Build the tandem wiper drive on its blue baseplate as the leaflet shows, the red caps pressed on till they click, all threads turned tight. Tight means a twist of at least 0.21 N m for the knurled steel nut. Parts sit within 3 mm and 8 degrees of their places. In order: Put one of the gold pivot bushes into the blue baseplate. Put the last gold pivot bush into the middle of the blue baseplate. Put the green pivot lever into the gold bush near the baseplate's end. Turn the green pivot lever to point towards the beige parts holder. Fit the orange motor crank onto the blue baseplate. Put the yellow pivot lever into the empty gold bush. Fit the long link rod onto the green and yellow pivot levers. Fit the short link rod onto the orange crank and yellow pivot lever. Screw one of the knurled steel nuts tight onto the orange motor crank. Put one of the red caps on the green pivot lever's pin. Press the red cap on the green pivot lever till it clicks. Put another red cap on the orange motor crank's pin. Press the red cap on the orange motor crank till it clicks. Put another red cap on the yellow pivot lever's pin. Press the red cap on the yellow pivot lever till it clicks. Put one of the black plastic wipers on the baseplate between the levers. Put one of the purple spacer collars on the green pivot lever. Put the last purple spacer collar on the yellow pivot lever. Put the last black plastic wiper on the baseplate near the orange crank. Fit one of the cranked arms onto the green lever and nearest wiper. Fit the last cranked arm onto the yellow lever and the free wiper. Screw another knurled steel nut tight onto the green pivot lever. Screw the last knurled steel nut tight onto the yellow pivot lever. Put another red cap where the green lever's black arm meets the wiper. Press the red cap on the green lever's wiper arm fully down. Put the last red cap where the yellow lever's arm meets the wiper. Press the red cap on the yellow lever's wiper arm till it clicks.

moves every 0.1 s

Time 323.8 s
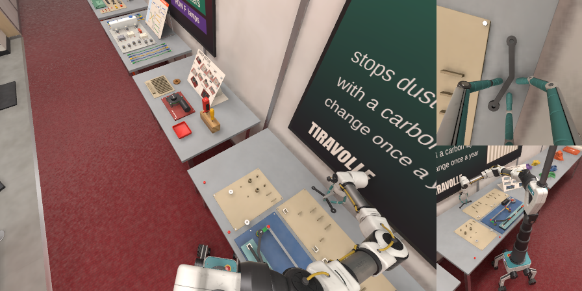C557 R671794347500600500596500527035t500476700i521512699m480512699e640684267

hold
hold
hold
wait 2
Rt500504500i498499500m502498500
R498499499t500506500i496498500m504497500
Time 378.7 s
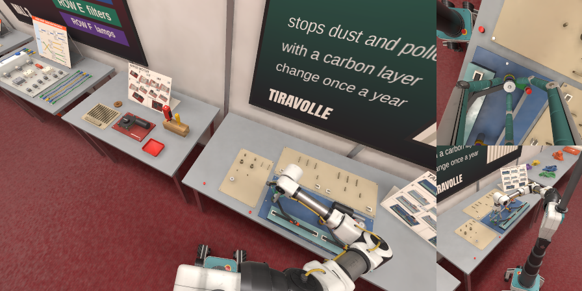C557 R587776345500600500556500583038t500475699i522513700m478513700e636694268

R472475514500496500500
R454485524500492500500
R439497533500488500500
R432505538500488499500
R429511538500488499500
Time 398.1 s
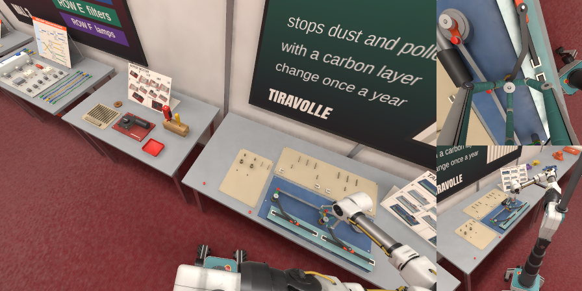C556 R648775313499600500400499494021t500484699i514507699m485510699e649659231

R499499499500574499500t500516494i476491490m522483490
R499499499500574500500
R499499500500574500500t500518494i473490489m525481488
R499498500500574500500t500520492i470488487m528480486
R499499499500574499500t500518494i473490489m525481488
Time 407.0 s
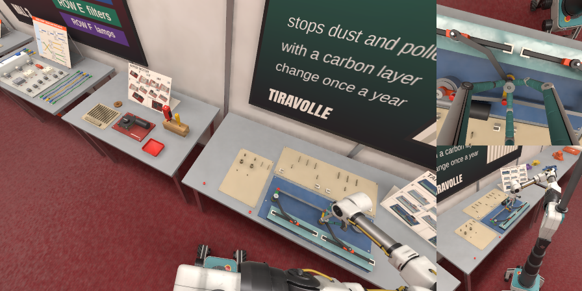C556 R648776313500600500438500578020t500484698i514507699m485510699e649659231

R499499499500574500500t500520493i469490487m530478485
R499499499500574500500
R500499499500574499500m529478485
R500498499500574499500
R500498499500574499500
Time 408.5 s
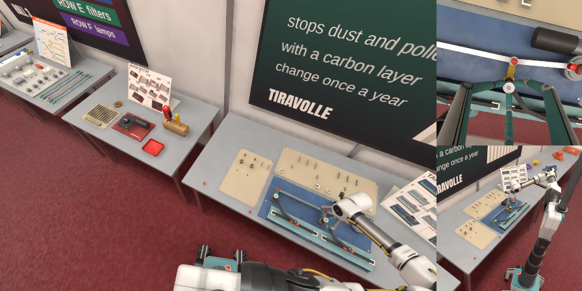C556 R649776313500600500566500425020t500484698i512508699m484509699e649659231

Rt500513497i478496493m524485490
Rt500514496i477495492m525485489
R498498499500501499500t500513496i479495492m524485489
Rm525485489
hold
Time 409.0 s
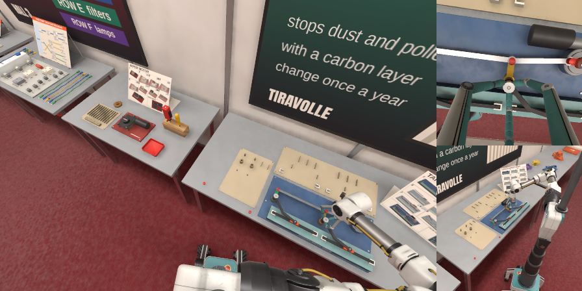C556 R648776313500600500563500422021t500483699i513508699m484509700e649659231

R499498499500500500500
hold
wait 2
Rt500507498i489498497m513492495
Rt500499500i500500501m500500501
Ri501501500m499500500
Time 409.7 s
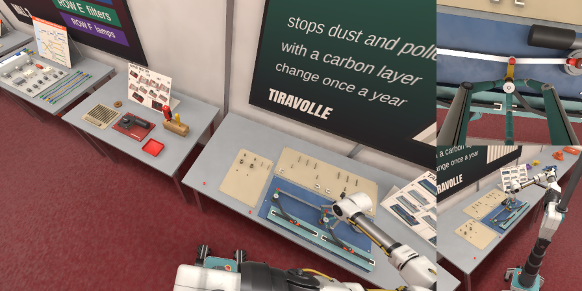C556 R648776313500600500563500422024t500482699i514508700m483510700e649659231

Rt500499500i501501500m499501500
Rt500499500i501501499m499501499
Rt500498500i502501500m498501500
Rt500497500i502502500m498501500
Rm498501500
Rt500499500i503502500
Ri503501500
R498499499500487500500t500499500
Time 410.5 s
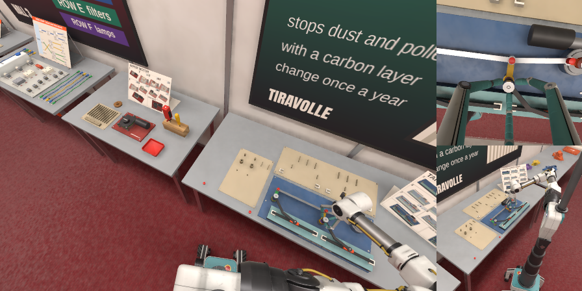C556 R648776313500600500563500423033t500478699i519512699m480512700e649659231

R498499499500464500500i502500500
R499499499500443500500
R499499499500432500500
R499498499500428500500
R499498500500427500500
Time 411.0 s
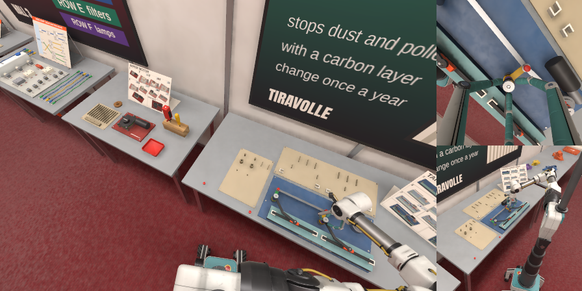C556 R648776313500600500600500496034t500477699i520512699m479512700e649659231

R499498500500427500500
R499499499500427500500
R499499499500426500500
R499499499500426500500
R498498499500426500500
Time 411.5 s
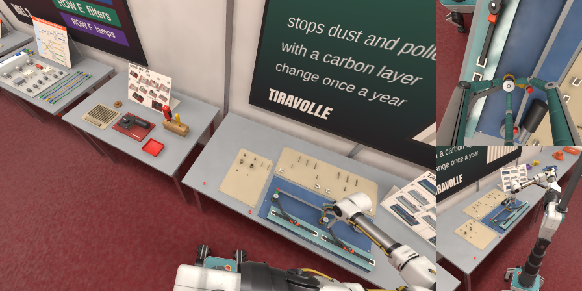C556 R648776313500600500552500586034t500477699i520512699m479512700e649659231

R498498499500427500500
R498498499500427500500
R499499499500427500500
R499499499500426500500
R499499499500426500500
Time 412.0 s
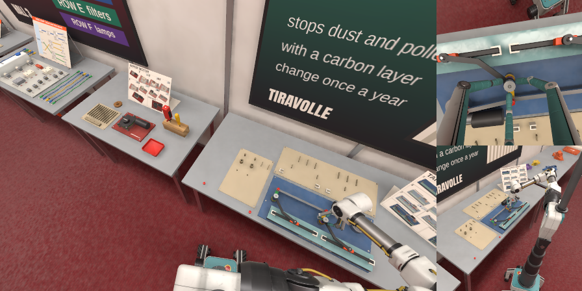C556 R648776313500600500450500587034t500477699i520512699m479512700e649659231

R499498499500426500500
R499498500500427500500
R499498500500427500500
R498499500500427500500
R498499499500426500500
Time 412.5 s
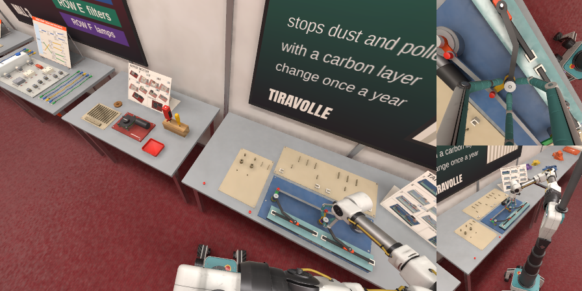C556 R648776313499600500400499498034t500477699i520512699m479512700e649659231

R499499499500426500500
R499498499500427500500
R499498499500427500500
R498499499500439500500
R498499499501462500500
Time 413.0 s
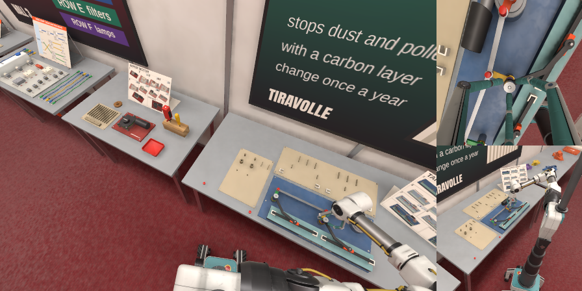C556 R648776313499600499448499415034t500477699i520512699m479512700e649659231

hold
hold
R499499499500499499500
hold
hold
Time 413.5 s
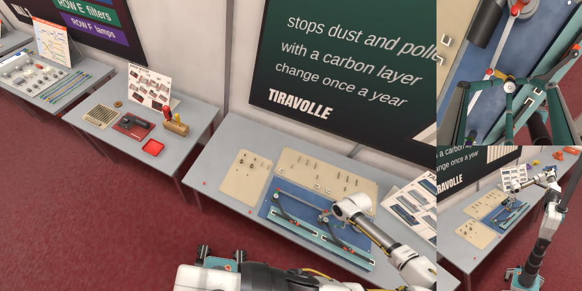C556 R648776313500600500455500411034t500477699i520512699m479512700e649659231

R499498499500500500500
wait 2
Rt500502501i498499500m503498500
Rt500504501i496498500m505497500
Rt500504500
Rt500506500i496498500m501500500
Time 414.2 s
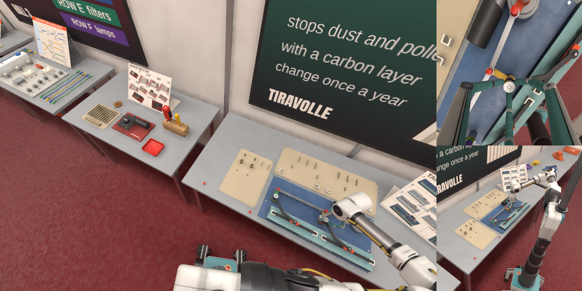C556 R648776313500600500455500411027t500481700i517510699m483510700e649659231

Rt500506500i496497500
Rt500505500i496497500
Rt500507497i490494496m513492495
Rt500515493i479488491m524486490
R498499499500504500500t500519492i475485488m528484488
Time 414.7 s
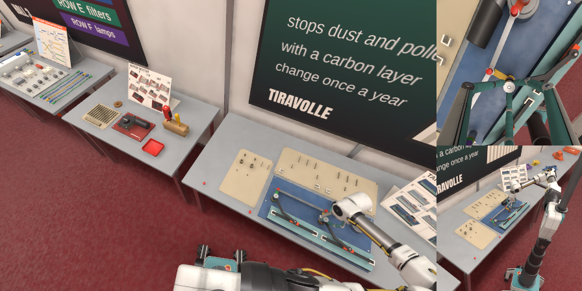C556 R648776313500600500455500411022t500484699i514509699m485509699e649659231

R499499499500521500500t500516494i480488492m521487492
R499498499500542500500t500515495i481488492
R499498499500557500500i481489492
R499498499500564500500
R499498499500566499500
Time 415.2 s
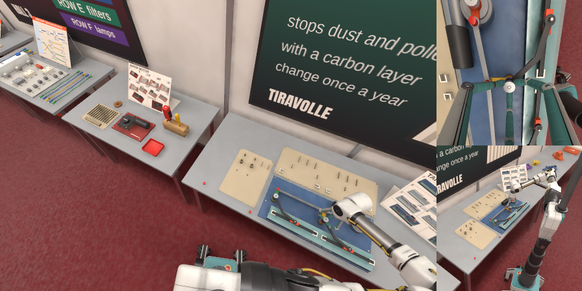C556 R648776313499600500410499457021t500484699i515509699m485510699e649659231

R499498499500566499500
R499498499500566499500
R499498499500566500500
R499498499500566500500i480489492m519485492
R499499499500566500500
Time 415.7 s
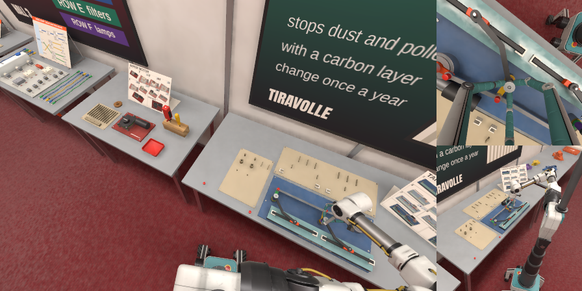C556 R648776313500600500413500549021t500484699i514509699m485509699e649659231

R499499500500566500500
R499499500500566499500
R499498499500566499500
R499498499500564499500
R499498499501556500500t500518494i478487490m522484490
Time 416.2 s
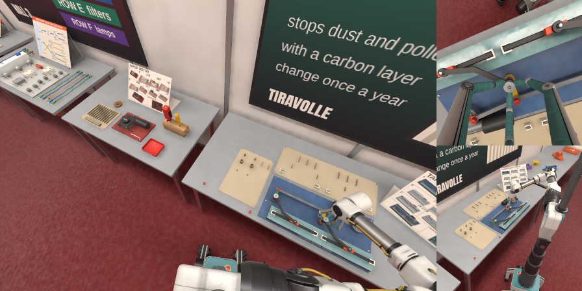C556 R648776313500600500489500599021t500484699i514509699m485509699e649659231

R499498499501547500500t500520493i475485489m525482489
R499498499500539500500t500522492i472484487m527481487
R499498499500536500500t500520493i474486489m524482489
R499498499500535500500t500515495i480489492m518485492
R499498499500535500500
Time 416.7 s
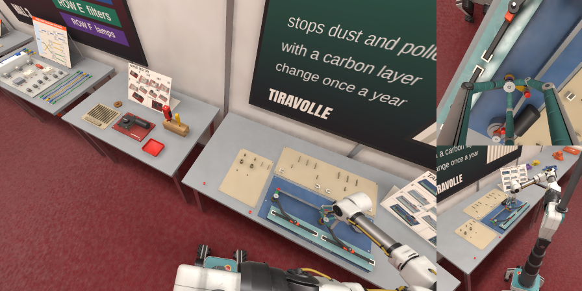C556 R648776313500600500545500589021t500484699i515508699m486510699e649659231

R499498499500535499500
R499498499500535499500t500518494i476489490m520482491
R499498499500535499500t500520493i473488488m522480489
R499498499500535500500t500522491i469487486m524478487
R499498499500535500500
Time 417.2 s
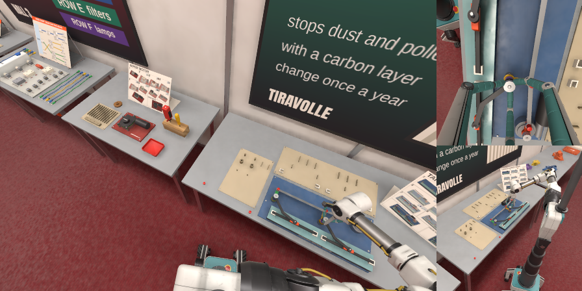C556 R648776313500600500583500556021t500484698i516507699m487511699e649659231

R499498499500534500500t500522492m523477488
R499498499500527500500i468488486m522476488
R499498499500520500500i467490486m520475488
R499498499500496500500
Ri466492486m519474488
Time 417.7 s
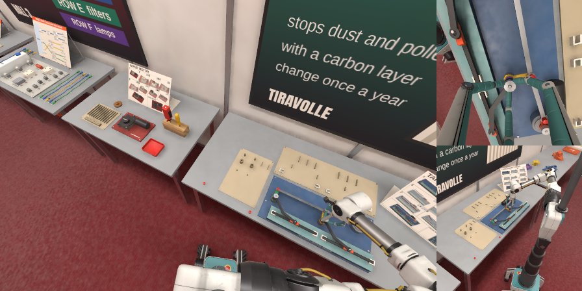C556 R648776313500600499594501534020t500485698i517507699m485503698e649659231

Rm522480489
Rm525488489
Ri467488486m526491490
R500498499500502500500
R500498499500508499500m527491490
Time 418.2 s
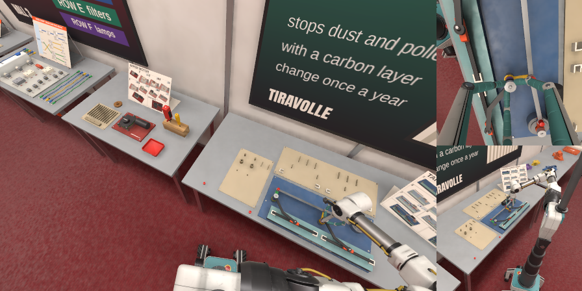C556 R648776313499600499592501538020t500486698i516508699m485502698e649659231

R500498499500515499500
R500499499500519499500i467487486m527492490
R500499500500519500500
R500499500500513500500
Rt501519493i464490485m526489489
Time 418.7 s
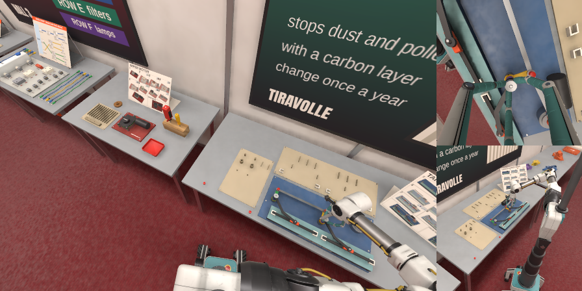C556 R648776313500600499599500517020t500486698i519506699m487506699e649660232

Rt501519493i463492485
hold
Rt501518493i462493485
hold
R501498501501506500500
R501498501500514499500t501517494i461493484
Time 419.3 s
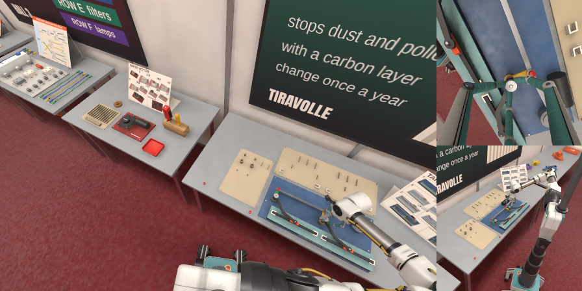C556 R648776313499600499599501513020t500487698i519506699m487507699e649660232

R501498501500520499500
R501499501500522499500t501517494i460495484
R501499501501518500500
Rt501516494i458497484m524485489
Rt501516495
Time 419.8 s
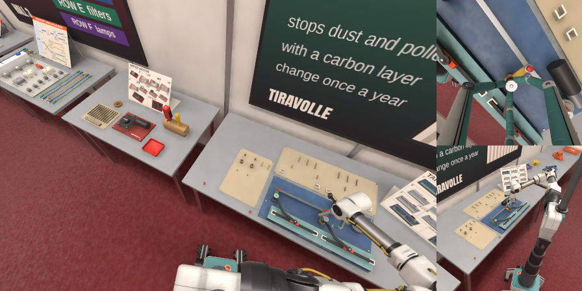C556 R648776313499600499599501490020t500487698i520505699m488509699e650660232

Rt502516495i458498484m523483489
Rt502516495
R502499500500501499500t502516495
Rt502516495
Rt502516494
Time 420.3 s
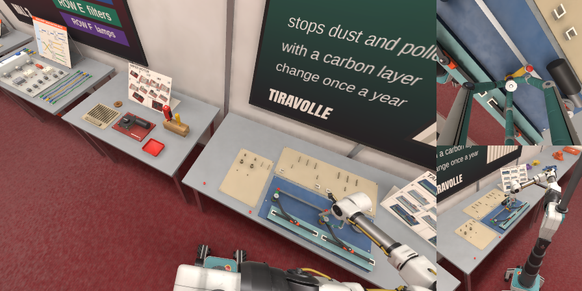C556 R649776313500600499599500489020t500486698i520506699m488508698e650660232

R499499499500500500500t502516494
Rt502516494m523484489
Rt502516494
Rt502515495
R499499499500500500500t502515495
Rt502515495
Rt502515495
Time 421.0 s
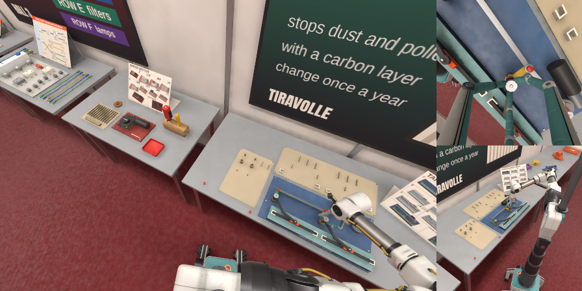C556 R648776312499600499600501491020t500487698i520507699m488508699e649659232

Rt502515495
R499499499500500500500t502515495
Rt502515495
Rt502515495
Rt502515495
Rt502515495
Rt501507498i480494494m512492496
Rt500499500i500500501m500500501
Ri500501500m499500500
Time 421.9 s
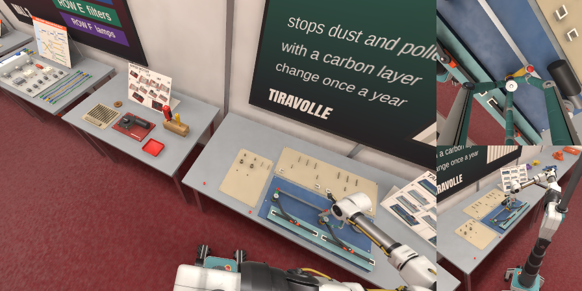C556 R648776312499600499600501491021t500486698i521506700m488509699e649659232

Rt500499500i500502500m498501500
Rt500499499i500502499m498501499
Rt500498500i501502500m498501500
Rt500492500i504505499m494503500
Rt500490501i502505500m493503501
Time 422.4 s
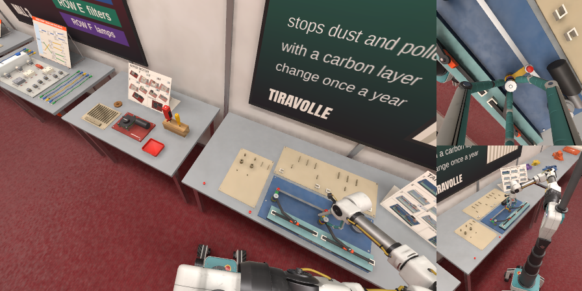C556 R648776312499600499600501491033t500479698i524511699m482511699e649659231

Rt500493501i500503500
Rt500498501i497501500
hold
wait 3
R497486501500502499500t500502500i498499500m502498500
R493475504t500505500i496498500m504497500
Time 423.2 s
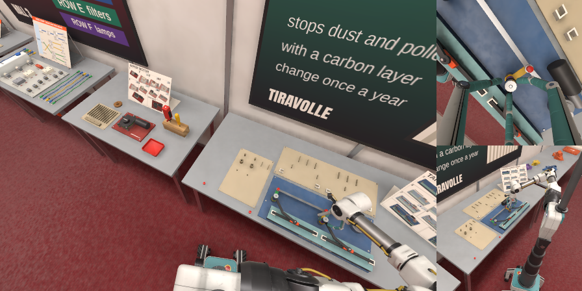C556 R647776312499600499600500490037t500475699i522512699m479513700e649659231

R475471511500498499500i496498500
R455477517500493500500t500504499i495497499m505497498
R436487522500489500500t500501500i499499500m501500500
R428494525500488500500
R424498527500488500500t500499501m498501501
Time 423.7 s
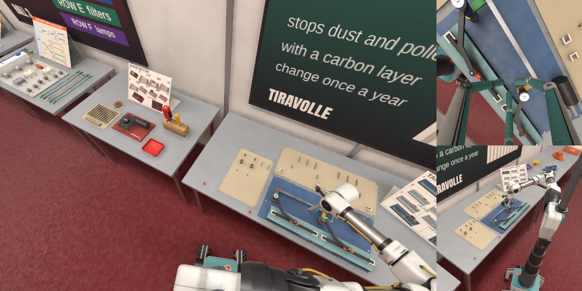C556 R629768320500600499600500499027t500480699i517510699m483510699e648667235

R423499527500488500500
R423499527501488500500
R423499527501488500500
R423500527501488500500
R423501527500488500500e468549550
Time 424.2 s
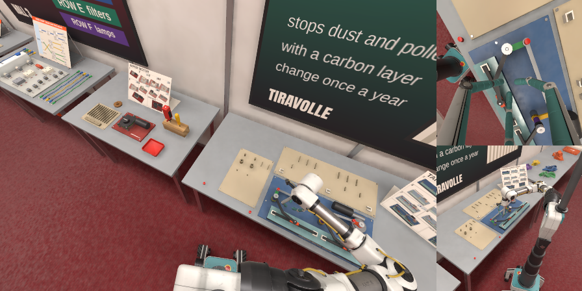C556 R598768331500600500599500517028t500479700i518510699m482510699e640694250

R422502527500487500500e464544553
R423503527500487500500e461538553
R423505527500487500500e457535552
R423506527501488500500e454530551
R423508526501488500500e457517553
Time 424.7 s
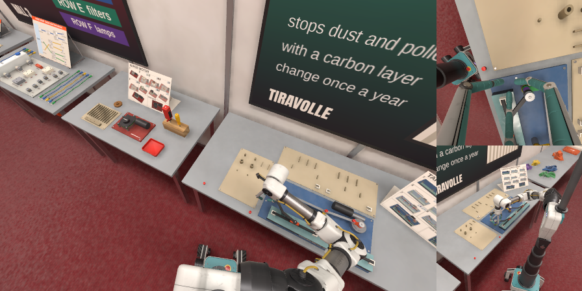C557 R566770342500600499594500535028t500479700i518510699m482510699e623711273

R423508526501488500500e457509552
R424510526501488500500e454507550
R424511526501488500500e448509545
R424512526501488500500e444509541
R424513526501488501500e442507538
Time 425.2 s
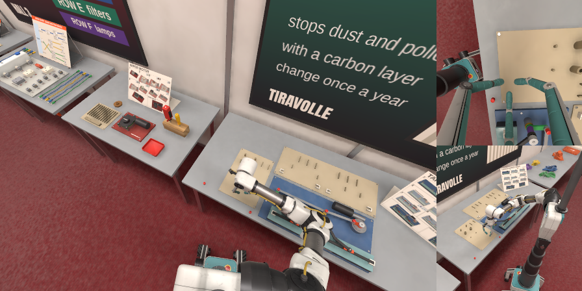C557 R534775354501600499586500551028t500479700i518510699m482510699e602716295

R425514526501488501500
R425515526500488501500
R425514526501488500500
R425514526501488500500
R428513525501488500500e434490524
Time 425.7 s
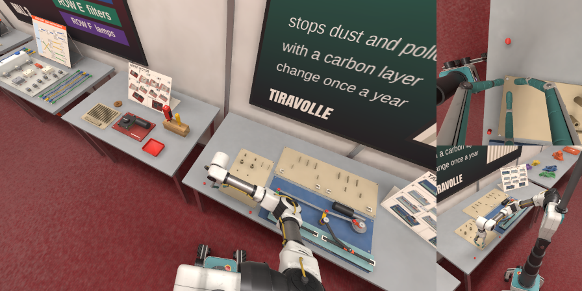C557 R503781365501600499576500565028t500479700i518510699m482510699e574716308

R433513522501489501500e438487520
R447510518501491501500e450487515
R462507512502494501500
R479503507
hold
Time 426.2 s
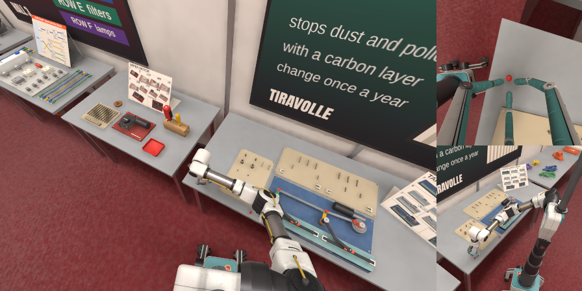C557 R483786372500600500568500574028t500479700i518510699m482510699e555712314

R497499500
R498499499500500500500
hold
R499499499
hold
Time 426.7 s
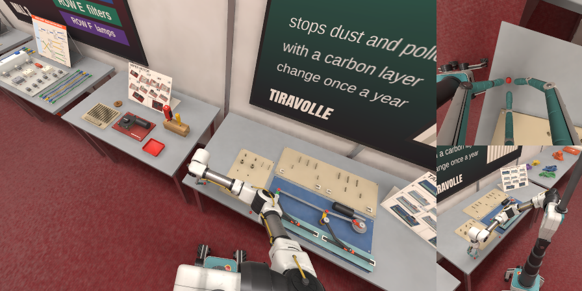C557 R483786373500600500568500574028t500479700i518510699m482510699e554712314

R499502499
R497509498
R496514498500499500500
R496516498
R498515498
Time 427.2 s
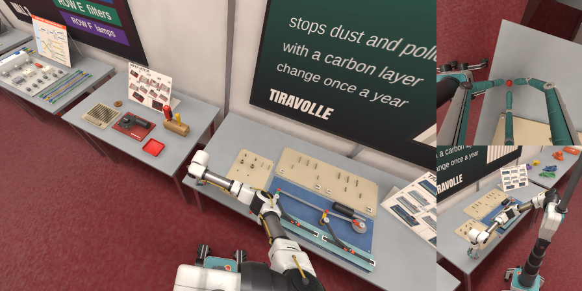C557 R482790372500600500567500574028t500479700i518510699m482510699e553713314

R499514498
R499511499
hold
hold
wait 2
Rt500506500i496498500m504498500
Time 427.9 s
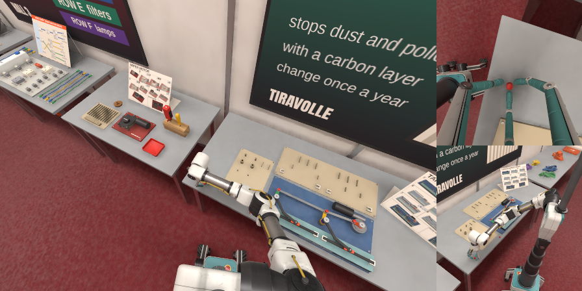C557 R482794372500600500567500574028t500479700i518510699m482510699e551714313

hold
Rt500506500i496498500m504498500
Rt500506500i496498500m504497500
Rt500506500i496498500m504497500
Rt500506500i496498500m504498500
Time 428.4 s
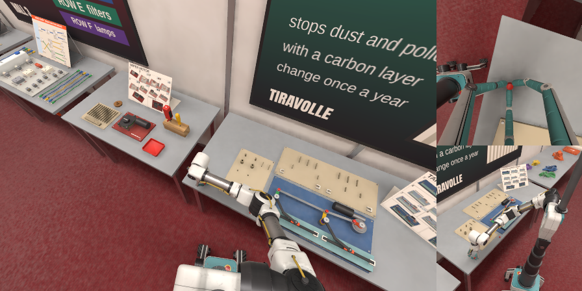C557 R482794372500600500567500574014t500489700i512507700m488507700e552714313

Rt500503499i498498499m503498499
Rt500506497i492495497m509495496
Rt500507497i491494496m510494496
Ri491495496
Rt500506498i491496497m508495497
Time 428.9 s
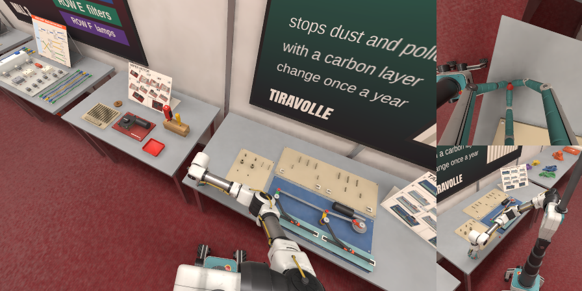C557 R482794372500600500567500574011t500490699i511506699m489507699e552714313

hold
hold
R503488497
R510478494500501500500
R528474488500503500500e536500499
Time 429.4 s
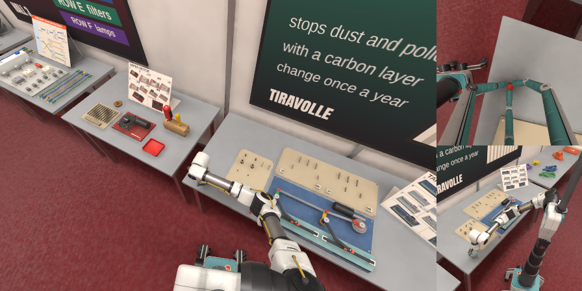C557 R483791371500600500567500574011t500490699i511506699m489507699e554714313

R546478480500505500500e553505493
R560482474500506499500
R567484470499506499500
R569484469499506500500
R569485469499506500500e567502472
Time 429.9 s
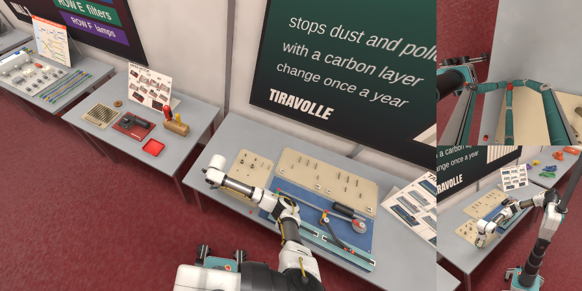C557 R506783362500600501573500569011t500490699i511506699m489507699e579718306

R568485470499506500500e565498470
R568485470499506499500e563494468
R568485469499506499500e561491464
R569485470499506499500e559488461
R569485469499506499500e558484458
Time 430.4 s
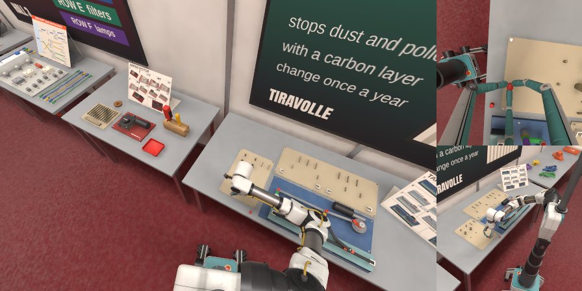C557 R535777349500600501578500562011t500490699i511506699m489507699e606716291

R568485470499506499500e557480456
R568485469500506499500
R568486468500506500500
R567488466499507500500
R567490464499507500500
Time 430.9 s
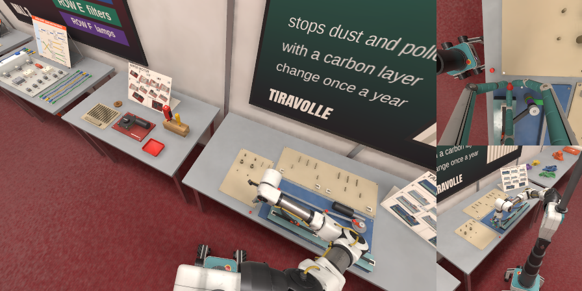C557 R564772337500600501584500555011t500490699i511506699m489507699e629706271

R566492463499506499500
R565493461500506499500
R564495460500506499500
R562497458499506500500
R559499458499506500500
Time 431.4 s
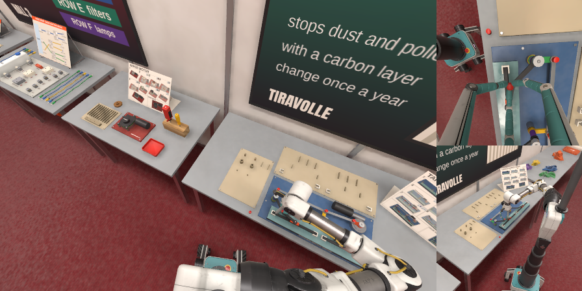C556 R592770321500600500589500546011t500490699i511506699m489507699e644685247

R553500460499506500500
R542501468
R530501476500503500500
R516500486
hold
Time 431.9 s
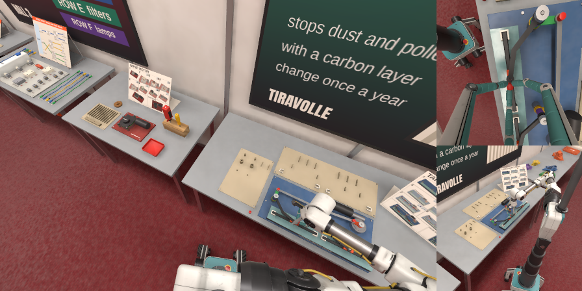C556 R609771309500600500591500541011t500490699i511506699m489507699e649664233

hold
hold
hold
R498500500
R497501501t500505498i491497497
R496503502
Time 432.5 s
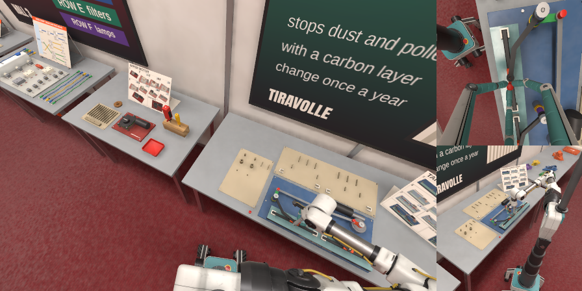C556 R609771308500600500591500541011t500490699i511507699m489506699e649664233

R496504502
R496504502
R495503502
R495503502
R495503502
